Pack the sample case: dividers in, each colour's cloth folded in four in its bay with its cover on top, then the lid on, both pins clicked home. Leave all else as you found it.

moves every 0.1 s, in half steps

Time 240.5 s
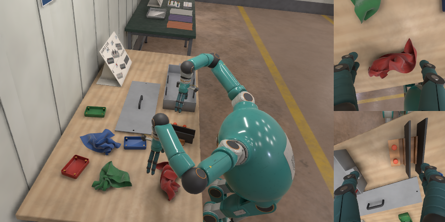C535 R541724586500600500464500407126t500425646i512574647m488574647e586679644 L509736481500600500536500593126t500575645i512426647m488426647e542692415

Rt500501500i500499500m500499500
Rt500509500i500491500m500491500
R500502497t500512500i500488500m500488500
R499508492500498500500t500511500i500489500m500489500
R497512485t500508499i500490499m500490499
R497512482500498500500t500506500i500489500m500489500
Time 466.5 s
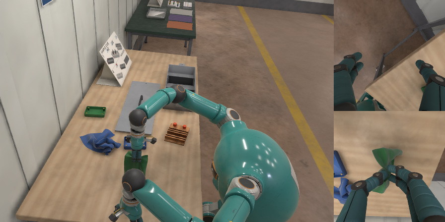C535 R485729474500600500502500400000t500490645i512503646m488503647e527677536 L485725387494600494432500573114t500566646i512435647m488435647e552690357

R503496500500504500500
R507494501497508500500
R513490500496514502500
R517486501496518502500
R520484501496522502500
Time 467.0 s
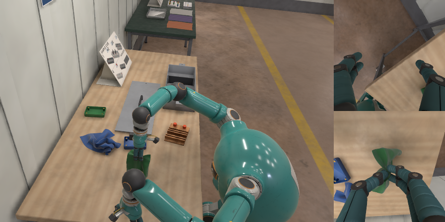C535 R488727474499600498490497400000t500490645i512503646m488503647e528675539 L485725388494600494432500573114t500566646i512435647m488435647e552690357

R521486499496522502500e512480517
R520486501496522502500e515478520
R520486501496522502500
R520486501496522502500
R520484498493522502500
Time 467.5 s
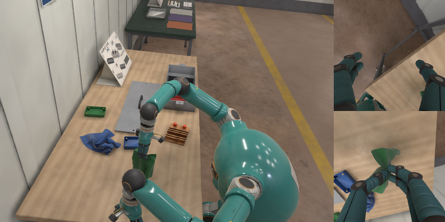C535 R494723474495600494470493405000t500490645i512503646m488503647e531670543 L485725387494600494432500573114t500566646i512435647m488435647e552690357

R520484501493522502500
R520484501496522502500
R520486501496522502500
R520486501496522502500
R520486501496522502500e506496515
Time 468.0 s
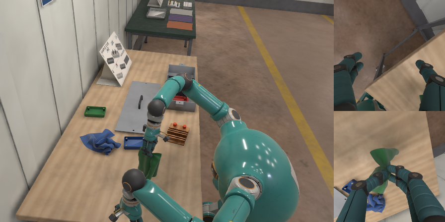C535 R499719474491599491450488414000t500490645i512503646m488503647e534666548 L485725387494600494432500573114t500566646i512435647m488435647e552690356

R520484501496522502500e503500515
R520486501494524501500e503500515
R520486501495524503500e501500514
R520486501495522503500e503498513
R520486501496522502500e502500510
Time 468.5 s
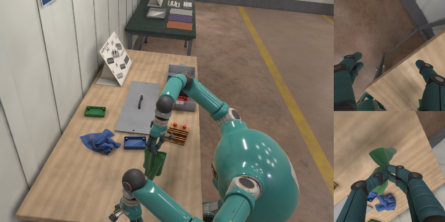C535 R505715475487598488433482428000t500490645i512503646m488503647e535666552 L485725388494600494432500573114t500566646i512435647m488435647e552690356

R518486500496522502500e501502508
R518486500496520502500e504498508
R516488500496516502500
R510492500497510500500
hold
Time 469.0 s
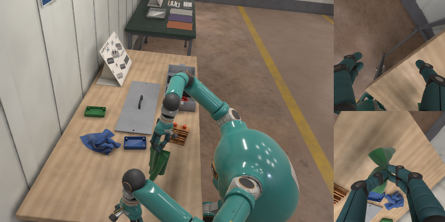C535 R508712475484598487424479439000t500490645i512503646m488503647e536665554 L485725387494600494432500573114t500566646i512435647m488435647e552690357

hold
hold
hold
hold
hold
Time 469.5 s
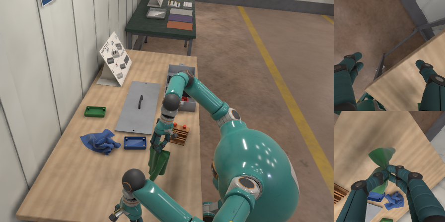C535 R508712475484598487424479439000t500490645i512503646m488503647e536665554 L485725387494600494432500573114t500566646i512435647m488435647e552690357

hold
hold
hold
B501497498
B501493495
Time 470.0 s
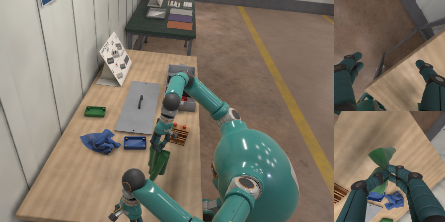C535 R508712475484598487424479439000t500490645i512503646m488503647e536665554 L485725388494600494432500573114t500566646i512435647m488435647e552690357

B502489492
B503486490
B504482487
B504478485
B505475482
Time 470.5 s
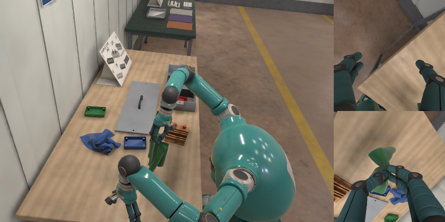C535 R507712491483598488421479443000t500490645i512503646m488503647e538665567 L479725405493600494435500576114t500566646i512435647m488435647e545690369

B505472480
B505469478
B506467477
B506465475
B506464474
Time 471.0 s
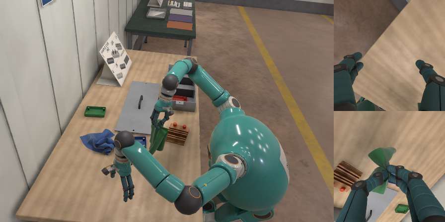C535 R507712519482598489416479450000t500490645i512503646m488503647e545665591 L472725436493600495443500582114t500566646i512435647m488435647e534690393

B507463474
B507462474
B507462473
B506463473
B506464474
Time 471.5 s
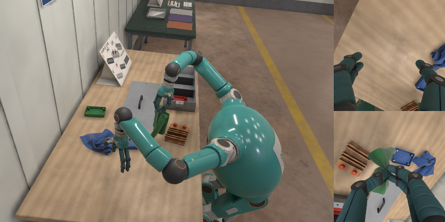C535 R510712552481598491411479459000t500490645i512503646m488503647e554665619 L466725473492600495451500587114t500566646i512435647m488435647e524690423

B506465476
B506467477
B506469478
B505472480
B505475482
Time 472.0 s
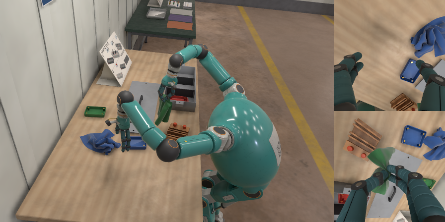C535 R514712578481598493408479467000t500490645i512503646m488503647e565665642 L464725503492600496459500591114t500566646i512435647m488435647e518690450

B504478484
B503482487
B503486490
B502489492
B501493495
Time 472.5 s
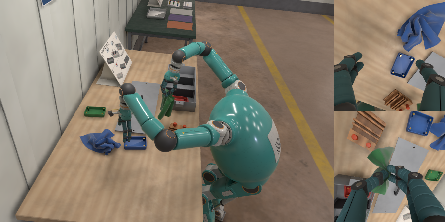C535 R518712591480598494407479470000t500490645i512503646m488503647e572665654 L464725518492600496463500593114t500566646i512435647m488435647e516690464

hold
B503497498
B506493494
B510488489
B513483484
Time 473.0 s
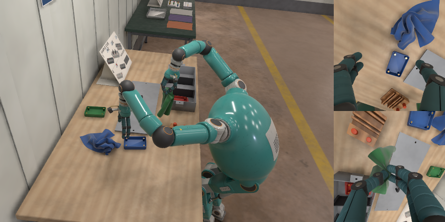C535 R517712598480598494406479473000t500490645i512503646m488503647e573665659 L462725527492600497465500594114t500566646i512435647m488435647e513690471

B516478481
B519474478
L500500503 B522471475
B524468472
B526465470
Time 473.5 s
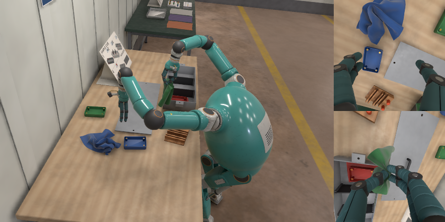C535 R518712627480598496404479482000t500490645i512503646m488503647e579665681 L457725561492600498474500597114t500566646i512435647m488435647e502690499

B527464468
B527463467
B527463467
B527463468
B527465470
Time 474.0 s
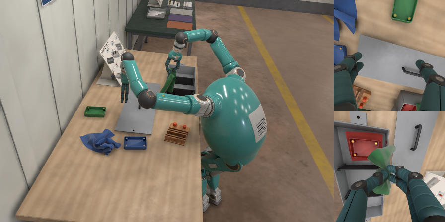C535 R524712665479598499402479494000t500490645i512503646m488503647e591665711 L455725607491600499486500599114t500566646i512435647m488435647e492690539

B525467471
B523469473
B521472476
B518476479
B515481482
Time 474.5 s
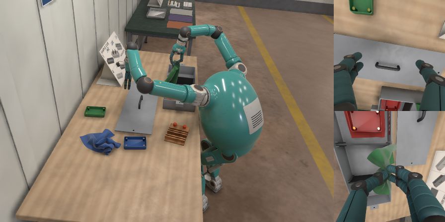C535 R531712693479598500402479503000t500490645i512503646m488503647e603665733 L457725642491600499496500600114t500566646i512435647m488435647e487690573

B511485487
B507490491
B504495496
hold
hold
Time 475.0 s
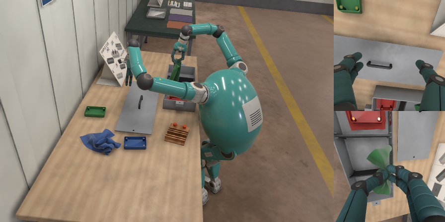C535 R533712699479598501402479505000t500490645i512503646m488503647e606665740 L457725650491600500498500600114t500566646i512435647m488435647e486690582

hold
hold
hold
hold
hold
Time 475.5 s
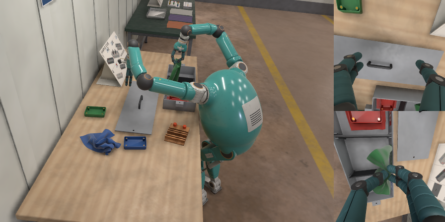C535 R533712699479598501402479505000t500490645i512503646m488503647e606665740 L457725650491600500498500600114t500566646i512435647m488435647e486690582

hold
hold
hold
hold
hold
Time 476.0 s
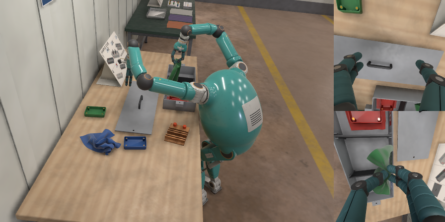C535 R533712699479598501402479505000t500490645i512503646m488503647e606665740 L458725650491600500498500600114t500566646i512435647m488435647e486690582

hold
hold
hold
hold
hold
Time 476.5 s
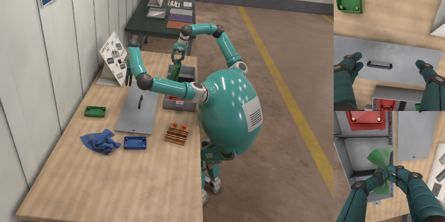C535 R533712699479598501402479505000t500490645i512503646m488503647e606665740 L458725650491600500498500600114t500566646i512435647m488435647e486690582

hold
hold
hold
hold
hold
hold
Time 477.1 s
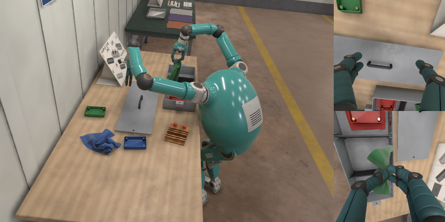C535 R533712699479598501402479505000t500490645i512503646m488503647e606665740 L458725650491600500498500600114t500566646i512435647m488435647e486690582

hold
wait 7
R501502498 L495502493
R504506498 L487504484
R507510495 L476506470
R511514493 L466510459500500503500
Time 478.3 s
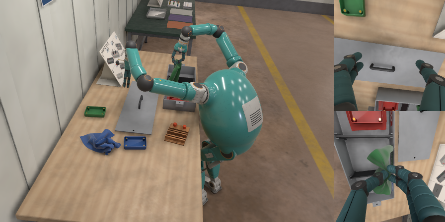C535 R534713698479598501402479505000t500490645i512503646m488503647e607666740 L454726645491600500498500600114t500566646i512435647m488435647e487691580

R512518492 L461512453
R509520492 L459512452499498502500
R507520495500500503500 L461510453499498502500
R505520497 L461512453500500503500
R503522497500500503500 L463512454500500503500
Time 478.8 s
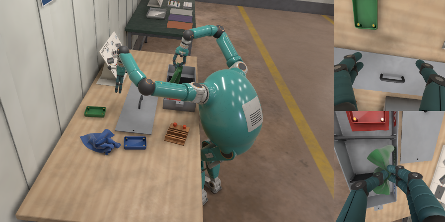C535 R536719697478598501403478505000t500490645i512503646m488503647e608667742 L443729632489599500497500600114t500566646i512435647m488435647e489693573

R498522499499500504500 L461512453
R497522500499500504500 L461510453500498503500
R494520501501500506500 L461510453
R490518500501500508500 L461510453
R487516500501500508500 L461512453499500502500
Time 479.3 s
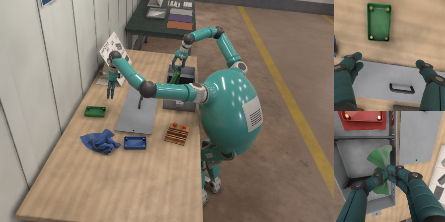C535 R534725696472596501404472505000t500490645i512503646m488503647e608669744 L432732619488599500496500600114t500566646i512435647m488435647e491694568

R486514501499500507500 L461516456
R486514501499500507500e500500500 L460518460500500503500
R485512503501500508500 L459526464
R483510502501500508500 L458532469
R484514500499500507500 L459540477
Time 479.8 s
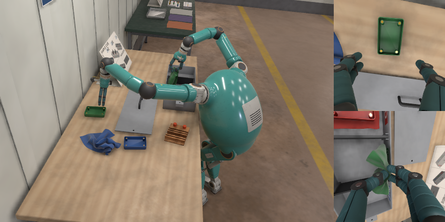C535 R530728697465594502406465505000t500490645i512503646m488503647e607670744 L421740609487599500496500600114t500566646i512435647m488435647e491695568

R484516500501500506500 L460544483
R489518501501500506500 L461544484
R494520501 L463542485
R497516500 L473532489
R498510499 L482520493
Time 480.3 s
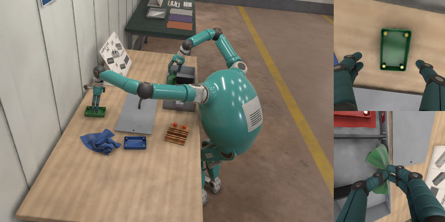C535 R527733697462593502407462505000t500490645i512503646m488503647e606673745 L411750605487599500496500600114t500566646i512435647m488435647e487699573

hold
L497502500
hold
hold
hold
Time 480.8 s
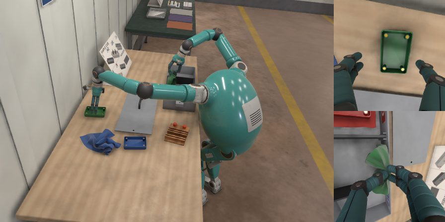C535 R528733697462593502407462505000t500490645i512503646m488503647e606673745 L411751605487599500496500600114t500566646i512435647m488435647e487699574

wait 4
R503502500
R506506499 L500502503
R514510499 L498506506e495494509
R520514498 L497508507500500497500
R521514499 L497506507500502497500
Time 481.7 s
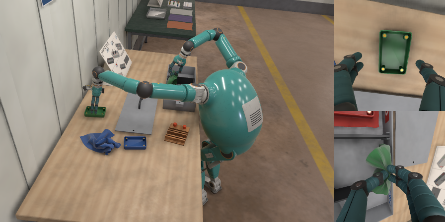C535 R530735697462593502407462505000t500490645i512503646m488503647e607673746 L410752606487599500496500600114t500566646i512435647m488435647e486698575

R524512499500500497500 L497508507500502497500
R524510499 L497508507500500497500
R524510499500500497500 L497508507500500497500
R524510499500500497500 L496508505500502497500
R524510499501500496500 L496508505
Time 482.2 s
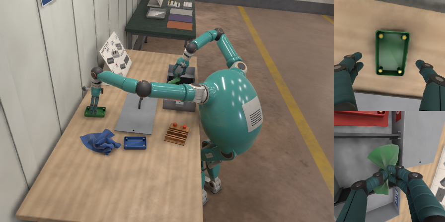C535 R537738696464593502407464505000t500490645i512503646m488503647e610674748 L409754608490600500498500600114t500566646i512435647m488435647e485700579

R524512499499500494500 L497510503
R524512499499502494500 L497510503501500498500
R523512498499502494500 L499510502
R523514498499500494500 L500510503
R523516498499500494500e506498502 L500512503
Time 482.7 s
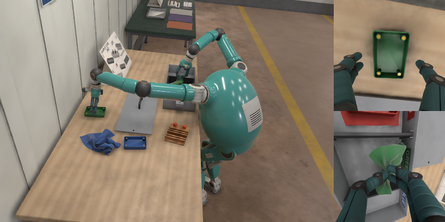C535 R544741696469595501405469505000t500490645i512503646m488503647e612674749 L409757609491600500498500600114t500566646i512435647m488435647e484701580

R521516499501500493500e504498501 L499512502
R520516501499500492500e502502501 L499510502
R518516500499500492500 L500510500498500499500
R518518500500500490500 L500510500
R517520498499500489500 L500512500
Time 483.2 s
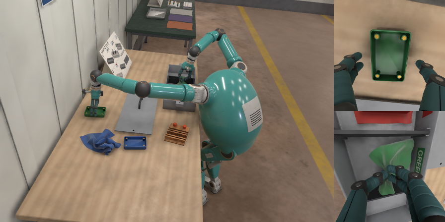C535 R549746696476597501403476505000t500490645i512503646m488503647e612675750 L409760609492600500498500600114t500566646i512435647m488435647e484702581

R514520499499500489500 L498512499
R514522499500500487500 L500510500
R514522499500500487500 L500510500
R513522500499500489500 L500510500
R510524500499500489500 L500510500
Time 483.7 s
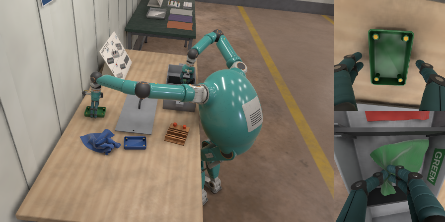C535 R554752695487599501401487505000t500490645i512503646m488503647e609677750 L409763609491600500498500600114t500566646i512435647m488435647e484703581

R508524499500500487500 L500510500
R506518499500500490500 L500508500
R503510500499500494500 L500506500
R503504500
hold
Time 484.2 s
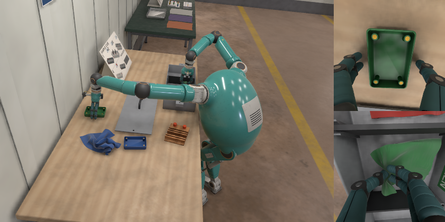C535 R555756695495600500400495505000t500490645i512503646m488503647e606680750 L409765609492600500498500600114t500566646i512435647m488435647e484703581

hold
hold
R500504500 Lt500492500i500507500m500509500
R500508500500500497500 Lt500488500i500511500m500512500
R500514500499500494500 L500502500i500511500m500512500
R500516500501500493500 Lt500493500i500511500m500512500
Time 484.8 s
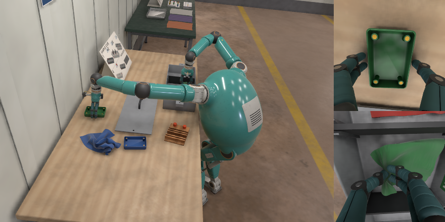C535 R555758695497600500400497505000t500490645i512503646m488503647e605681750 L409765609492600500498500600094t500556646i512444647m488446647e484703581

R500514500499500494500 L500502500t500496500i500511500m500511500
R500510500 Lt500495500i500510500m500505500
Lt500494500i500504500m500505500
R500502500501500498500 Lt500503500i500499500m500501500
Lt500491501i500509500m500511500
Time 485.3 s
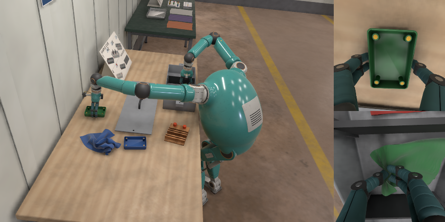C535 R555760695500600500400500505000t500490645i512503646m488503647e603682749 L409765609492600500498500600083t500553646i512453647m488453647e484703581

R500500500 Lt500478499i500519498m500520498
Lt500467496i500525497m500525497
Rt500528483i500479488m500478487 Lt500469496i500522497m500523497
Rt500517490i500490494m500489493 Lt500467495i500525496m500526496
Rt500494498i500513499m500512499 Lt500470496i500524496m500525496
Rt500478500i500525500m500524500 Lt500472497i500522497m500524497
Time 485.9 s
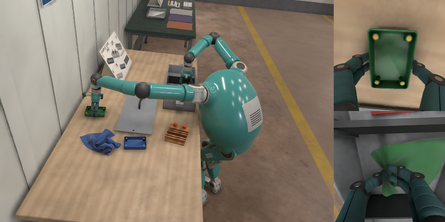C535 R555760695500600500400500505002t500488644i512508645m488507645e603682749 L409765609492600500498500600079t500551646i512455647m488456646e484704581

Rt500474501i500525501m500525501 Lt500474497i500521497m500523497
Rt500480501i500522501m500523501 Lm500522497
Rt500492500i500512500m500512500 Lt500475498i500520498m500521498
Ri500505500 Lt500476498i500519498
Rm500501500 Lm500520498
R500498500t500501500
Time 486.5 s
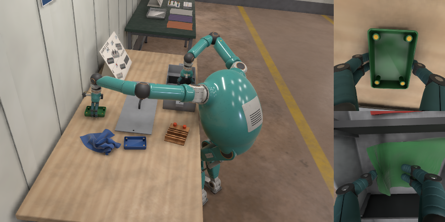C535 R555760695500600500400500505051t500465645i512533646m488533647e603682749 L409765609492600500498500600079t500552645i512455647m488456647e484704581

Lt500477498i500518498
L500500500
R500498500
hold
R500496500
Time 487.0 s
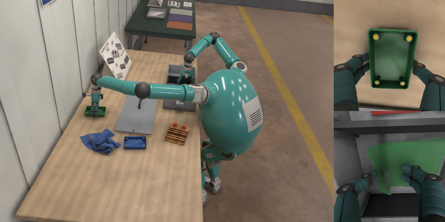C535 R555760695500600500400500505050t500466645i512533646m488533647e603682749 L409765609492600500498500600079t500552645i512456647m488456647e483704581

hold
R497498500
R497498500
R500498500
hold
R500498500
